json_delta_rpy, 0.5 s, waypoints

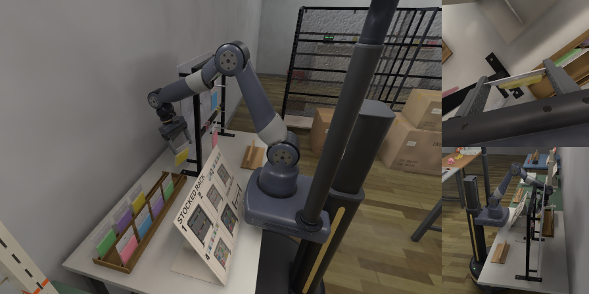R 479 -6 250, -37 -1 -93, 33 93 -14, 81. Base. Camera 87 706 749, 25 -81 -53, -95 -30 1

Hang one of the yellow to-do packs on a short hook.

{"arm": {"position": {"x": -112.4, "y": -36.2, "z": 57.1}, "rotation": {"roll": -0.2, "pitch": -13.8, "yaw": -33.8}, "grip": 0.70}, "base": {"forward": -0.1, "left": 0.0, "turn_left": 0.0}}
